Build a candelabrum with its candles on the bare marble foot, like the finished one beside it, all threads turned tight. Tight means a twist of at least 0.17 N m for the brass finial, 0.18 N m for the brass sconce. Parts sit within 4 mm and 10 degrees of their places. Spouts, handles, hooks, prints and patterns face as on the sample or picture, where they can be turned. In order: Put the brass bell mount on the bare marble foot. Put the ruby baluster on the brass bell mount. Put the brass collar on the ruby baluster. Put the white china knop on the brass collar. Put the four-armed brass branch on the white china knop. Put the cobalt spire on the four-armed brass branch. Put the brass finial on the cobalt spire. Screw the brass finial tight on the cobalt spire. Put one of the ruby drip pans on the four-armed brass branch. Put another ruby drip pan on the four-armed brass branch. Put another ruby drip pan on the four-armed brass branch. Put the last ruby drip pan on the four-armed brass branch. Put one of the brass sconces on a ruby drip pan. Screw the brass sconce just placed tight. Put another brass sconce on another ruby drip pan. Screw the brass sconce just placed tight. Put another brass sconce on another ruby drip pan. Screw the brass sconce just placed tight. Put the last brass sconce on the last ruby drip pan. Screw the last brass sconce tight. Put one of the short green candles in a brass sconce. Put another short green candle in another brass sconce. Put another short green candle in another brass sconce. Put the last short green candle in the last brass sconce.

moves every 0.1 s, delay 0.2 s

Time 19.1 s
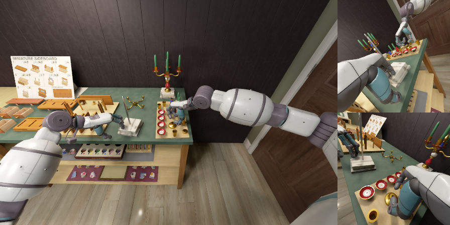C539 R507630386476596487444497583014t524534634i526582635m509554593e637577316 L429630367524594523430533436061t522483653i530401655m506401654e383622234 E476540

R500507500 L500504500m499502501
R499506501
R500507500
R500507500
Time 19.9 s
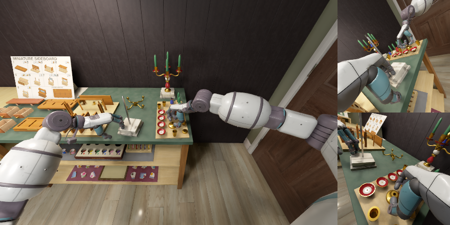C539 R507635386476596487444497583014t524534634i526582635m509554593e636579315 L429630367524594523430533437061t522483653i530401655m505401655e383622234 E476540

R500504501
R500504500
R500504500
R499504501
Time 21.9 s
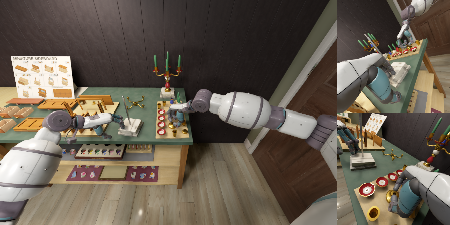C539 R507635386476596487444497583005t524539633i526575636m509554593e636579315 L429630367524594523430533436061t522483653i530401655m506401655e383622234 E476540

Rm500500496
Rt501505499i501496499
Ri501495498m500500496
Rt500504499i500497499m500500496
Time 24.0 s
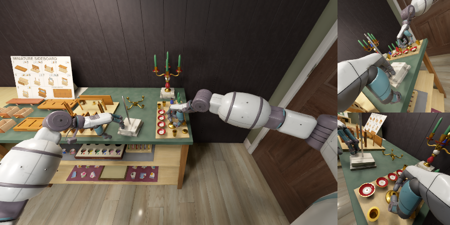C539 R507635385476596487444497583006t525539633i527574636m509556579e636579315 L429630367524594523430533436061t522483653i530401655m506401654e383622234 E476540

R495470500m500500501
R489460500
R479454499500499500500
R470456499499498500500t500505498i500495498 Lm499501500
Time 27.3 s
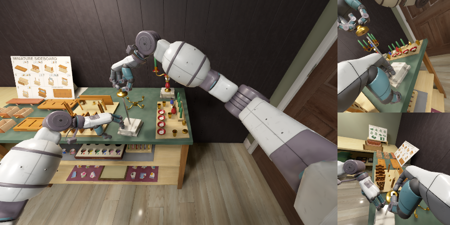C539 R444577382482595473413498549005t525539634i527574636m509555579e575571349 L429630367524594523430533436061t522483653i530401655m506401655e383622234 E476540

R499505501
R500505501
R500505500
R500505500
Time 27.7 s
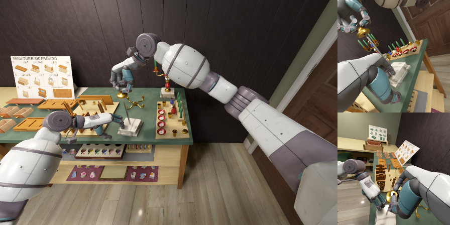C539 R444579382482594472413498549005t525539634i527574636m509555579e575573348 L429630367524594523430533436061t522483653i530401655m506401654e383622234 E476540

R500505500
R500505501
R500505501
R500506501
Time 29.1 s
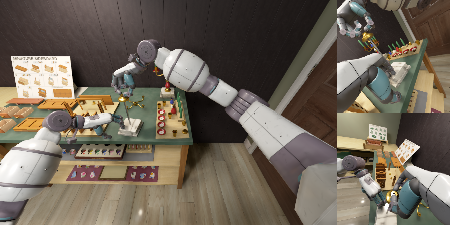C539 R444584382482594472413498549005t525539634i527574636m509555579e576575347 L429630367524594523430533436061t522483653i530401655m506401654e383622234 E476540

R500531501e505512495
R500538500
R500542501
R500545500
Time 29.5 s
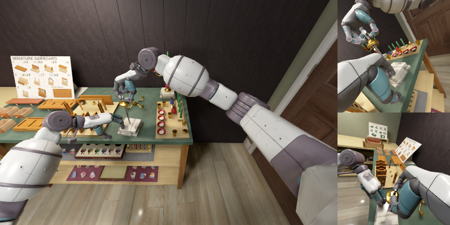C539 R444593382482594472413498549005t525539634i527574636m509555579e578579346 L429630367524594523430533436061t522483653i530401655m506401654e383622234 E476540

R500544501 L500504500
R500543500 Lm499502501
R500539501e503515493
R500533500e503511494
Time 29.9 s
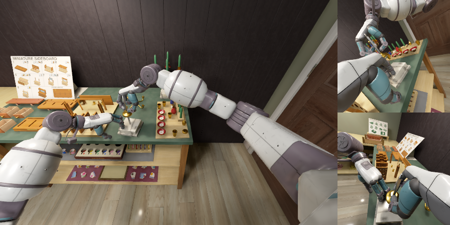C539 R444610381482594472413498549005t525539634i527574636m509555579e579587343 L429630367524594523430533436061t522483653i530401655m506401654e383622234 E476540

R500527501e502509495
R500519501
R500514500
hold
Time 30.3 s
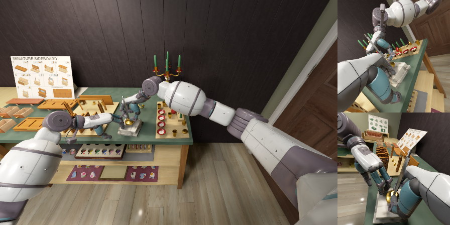C539 R444624382482594472413498549005t525539634i527574636m509555579e580592340 L429630367524594523430533437061t522483653i530401655m505401655e383622234 E476540

R499502501 Lm500502501
hold
Lm501503500
R500501500
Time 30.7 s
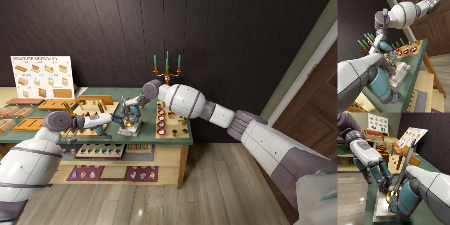C539 R444627382482594472413498549006t525539634i527574636m509555579e580594339 L429630367524594523430533437061t522483653i530401655m505401655e383622234 E476540

Rt500504498i501496498
Rt500499500i500499500
Ri500501500 L500504500
Rt500499500
Rt500498500i500502500
Ri500502500
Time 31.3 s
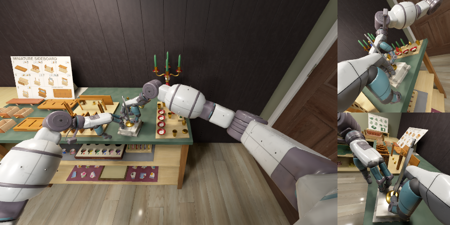C539 R444627382482594472413498549006t525538633i527574636m509555579e580594339 L429630367524594523430533436061t522483653i530401655m506401655e383622234 E476540

Rt500495500i499506500m500500501
Ri499507500m500499507 Lm500502500
Rt499498500m500498509
Rm500498509
Ri500500499m500500507
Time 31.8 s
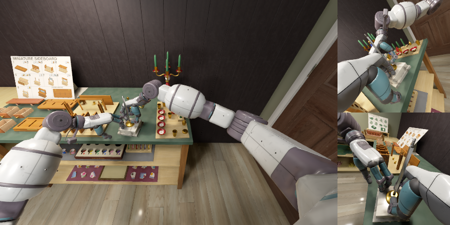C539 R444627382482594472413498549013t525534633i526580636m509555581e580594339 L429630367524594523430533436061t522483653i530401655m506401654e383622234 E476540

Rm500501505
R501498501
R504493501
R512489502
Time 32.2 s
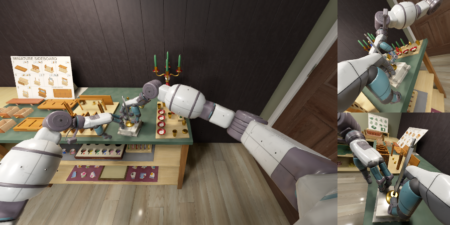C539 R444627382482594472413498549014t524534633i526582635m509554591e580594339 L429630367524594523430533436061t522483653i530401655m506401654e383622234 E476540

R522488503
R531490506
R536492510
R536496515
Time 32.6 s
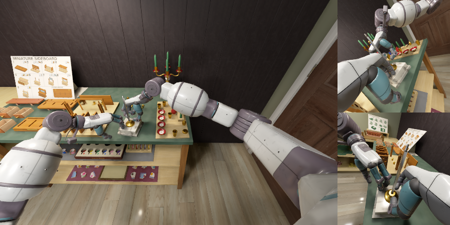C539 R448624382482594472413498549014t524534633i526582635m509554592e584592339 L429630367524594523430533436061t522483653i530402655m506401654e383622234 E476540

R529498517e519492497
R519500514
R508500508
hold
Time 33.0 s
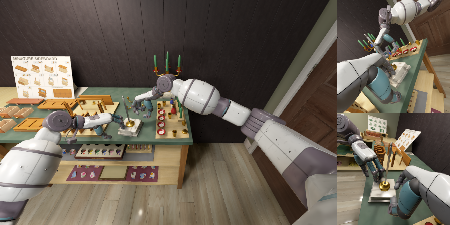C539 R462621387481594472413497549014t524534633i526582635m509554592e594590337 L429630367524594523430533436061t522483653i530401655m506401654e383622234 E476540

R499500501 Lm499502501
hold
Ri500501501
Rt501497505i499505507
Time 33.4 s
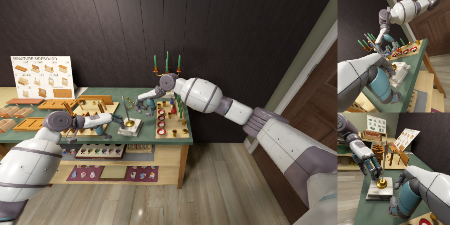C539 R464621389482594472413498549014t524534633i526582635m509554592e595589337 L429630367524594523430533436061t522483653i530401655m506401654e383622234 E476540

Rt501485515i497519517
Rt500468519i496536517 Lm500501500
Rt501460513i498536510
Rt499468504i499526501 Lm501501500
Rt497483499
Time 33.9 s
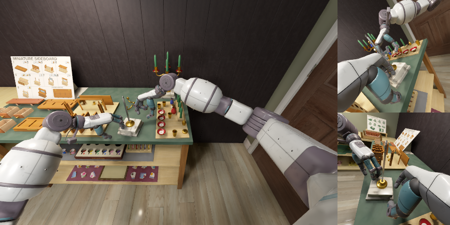C539 R464621389482594472413498549030t525525644i523596649m509554592e595589337 L429630367524594523430533437061t522483653i530401655m505402655e383622234 E476540

Ri500504499
Rt498498499
hold
R501500501t500501500i500499500
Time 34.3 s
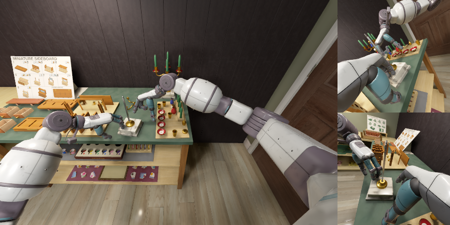C539 R464621389482594472413498549084t522487652i522629653m509554592e595589337 L429630367524594523430533436061t522483653i530401655m506401654e383622234 E476540

R507497504500502500500t500504501i500495501
R514493508501505500500t500508502i500492502 Lm500502500
R518490511501506500500t500510501i500491501
R518490511501506499500t500511501i500490501
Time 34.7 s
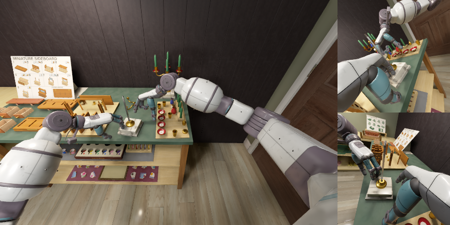C539 R466620390481594472414498551081t522489652i522626654m509554592e596589337 L429630367524594523430533436061t522483653i530401655m506401654e383622234 E476540

R517491511500505499500t500511500i500489500
R517490511500506499500t499511500i499490500
R517490510501506500500t500511500i500489500
R518490510501506500500t500511500i500489500 L500504500m500502501
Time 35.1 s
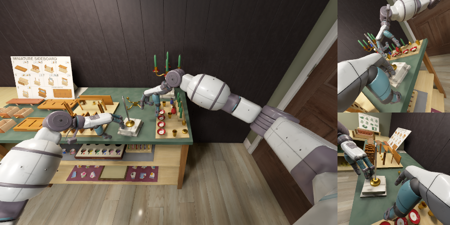C539 R473616395480595475418498557060t522502654i522612655m509554592e601586336 L429630367524594523430533436061t522483653i530401655m506401654e383622234 E476540

R518491510501505499500t500510500i500489500
R517491511500505499500t500509500i500489500
R517490511501506499500t500509500i501489500
R517490511501506499500t500509500i501489500e512490498
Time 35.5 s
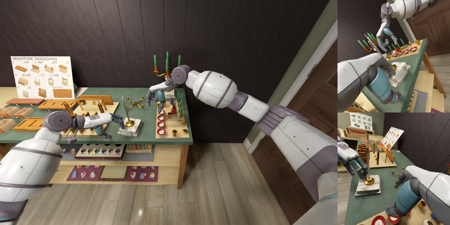C539 R480612399479595478423498564041t522515654i521599655m509554592e606584335 L429630367524594523430533436061t522483653i530401655m506401655e383622234 E476540

R518490511501506499500t500509500i501490500e513489498
R518491511500505500500t500510500i501495500
R518492510500505500500t500500499i500498500
R518492511501505499500t500504499i500494499m500500499
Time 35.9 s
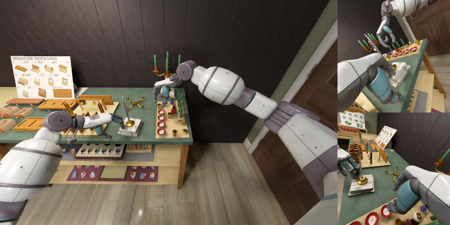C539 R487608403478596481429498570023t521526654i523586655m509554592e611580334 L429630367524594523430533436061t522483653i530401655m506401655e383622234 E476540

R518494511501505499500t500501500i500498500m500500501 Lm500503500
R518496511501505499500t500504500
R520499512500505500500t500500501
R520500512500504500500t500504499i500496499m500500499
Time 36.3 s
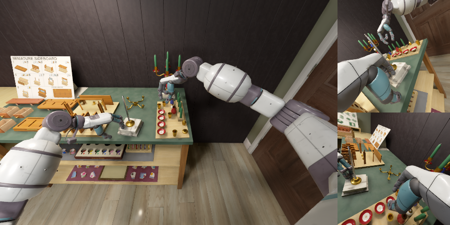C539 R495605407477596483434497575018t522530653i523582655m509554592e615577332 L429630367524594523430533436061t522483653i530401655m506401655e383622234 E476540

R519505511500503500500t500501500i500501500m499500500
R517508510501502499500t500502500i500501500
R516512509
R515515509500501500500
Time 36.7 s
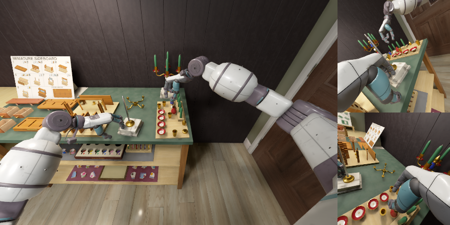C539 R502605412476596484438497578015t522532653i523582654m508554593e619576330 L429630367524594523430533436061t522483653i530401655m506401655e383622234 E476540

R513518508
R511520506e506501495
R508520505 Lm500502500
R506521503
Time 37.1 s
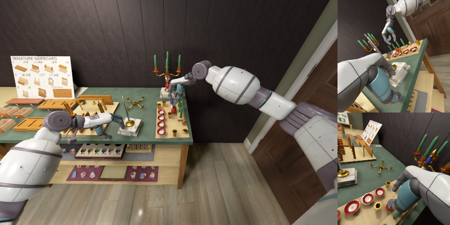C539 R508611415476596485438497579015t522533653i523583655m508554593e622577328 L429630367524594523430533436061t522483653i530401655m506401655e383622234 E476540

R502514502
R500506501
hold
hold
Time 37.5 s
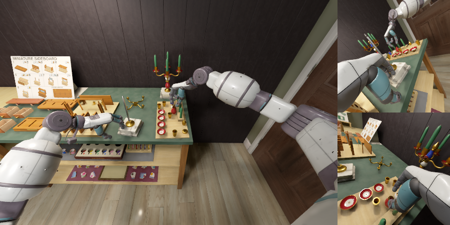C539 R510618416476596485438497579015t522533653i523583655m508554593e623578326 L429630367524594523430533436061t522483653i530401655m506401654e383622234 E476540

R500510500
R500520499
R500525499
R500521500
R500512501
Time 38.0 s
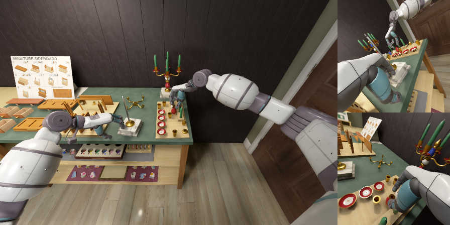C539 R510623416476596485438497579015t522533653i523583655m508554593e623580326 L429630367524594523430533436061t522483653i530401655m506401654e383622234 E476540

hold
hold
R500501500t500502500i500499500
Rt499505500i500496500
hold
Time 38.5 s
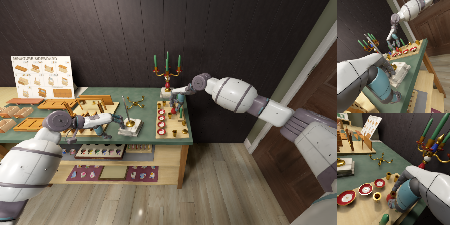C539 R510627416476596485438497579015t522533653i523583655m508554593e623582325 L429630367524594523430533436061t522483653i530401655m506401654e383622234 E476540

Rt500505500i500496500
Rt500505500i500496500
Rt500505500i500496500
Rt500502499i500498499
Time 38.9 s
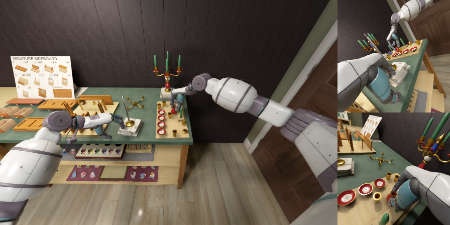C539 R510627416476596485438497579009t521538653i523579655m508554593e623582325 L429630367524594523430533436061t522483653i530401655m506401654e383622234 E476540

Rt501505498i501494498m501500498
Rt501510497i501490497m501499496
Rt501511497i501490497
Rt501511497m500500496
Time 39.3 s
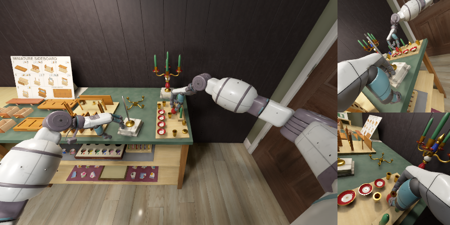C539 R510627416476596485438497579006t521539653i524577654m508554592e623582325 L429630367524594523430533436061t522483653i530402655m506401654e383622234 E476540

Ri502490497m500500496
Rm500500496
Rm500500496
hold
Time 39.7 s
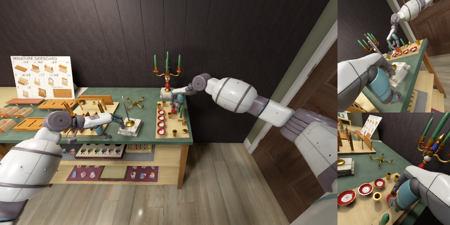C539 R510627416476596485438497579005t521540653i524577654m509554587e623582325 L429630367524594523430533436061t522483653i530401655m506401654e383622234 E476540

Rt502511497m500500496
hold
Rm500500496
R500495501
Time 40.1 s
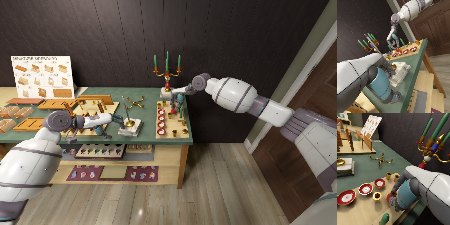C539 R510627416476596485438497579005t521540653i524577654m509554582e623582325 L429630367524594523430533436061t522483653i530401655m506401654e383622234 E476540

R500487500m500501498
R497474499 Lm500502501
R494463497
R487456494e496485509
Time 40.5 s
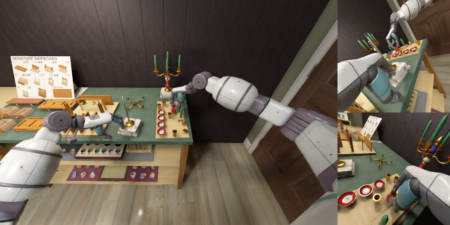C539 R510624415476596485439497579005t521540653i524577654m509555579e623581325 L429630367524594523430533436061t522483653i530401655m506401654e383622234 E476540

R478455489e492486511
R469458485500498500500e487489513
R464460483500496500500
R462461482500495500500
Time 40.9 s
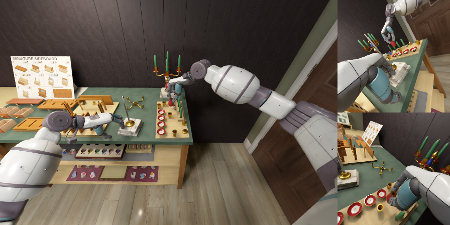C539 R504607412476596485438497579005t521540653i524577654m509555579e622576328 L429630367524594523430533436061t522483653i530401655m506401655e383622234 E476540

R462462482500494500500
R463461482500493500500
R464461483500492500500
R463461483499492500500t503511497i501490497m500501500 Lm500502500
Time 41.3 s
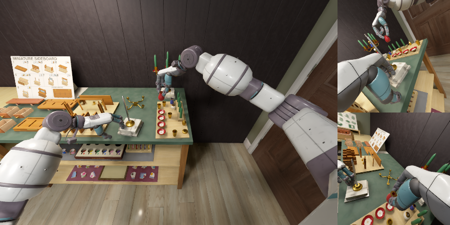C539 R489591405477596484433497574005t521540653i524577654m509555579e613573335 L429630367524594523430533436061t522483653i530401655m506401655e383622234 E476540

R463461483499493500500e469485518
R462462482500493500500
R461463481500493500500
R459470480500493500500
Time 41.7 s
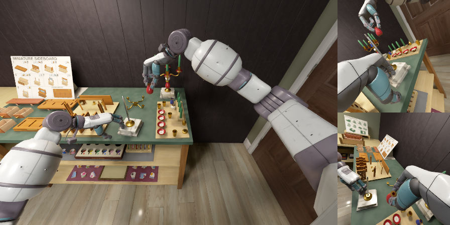C539 R475575397479596481426497567005t522540653i524577654m509556579e601569342 L429630367524594523430533436061t522483653i530401655m506401655e383622234 E476540

R455477479500495500500
R454488478500496500500
R456499478e468497508
R464509483
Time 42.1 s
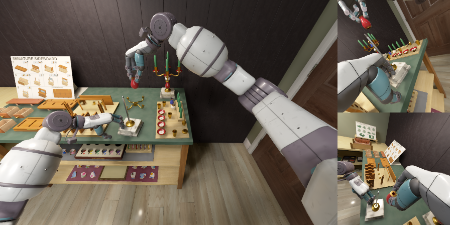C539 R457563389481596480420497560005t522540653i524577654m509556579e586564348 L429630367524594523430533436061t522483653i530401655m506401655e383622234 E476540

R476514488
R488513494
hold
R499502501
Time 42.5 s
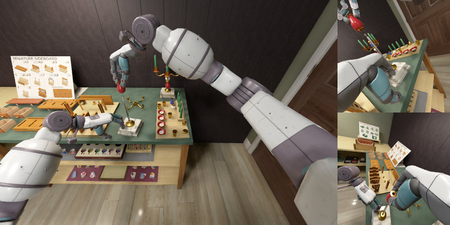C539 R445567382482596480419497559005t522540653i524577654m509556579e576565350 L429630367524594523430533437061t522483653i530401655m506401655e383622234 E476540

hold
hold
R500501500 Lm501503500
R501503500
R501505501
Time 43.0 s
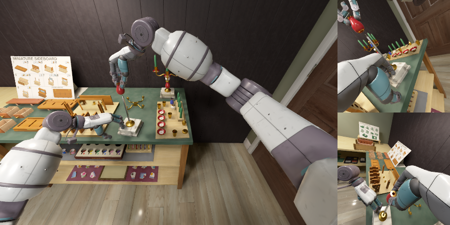C539 R444568382481596480419497559005t522540653i524577654m509556579e575566350 L429630367524594523430533436061t522483653i530401655m506401655e383622234 E476540

R501506501
R501506501
R500505500
R500504500 Lm500502500
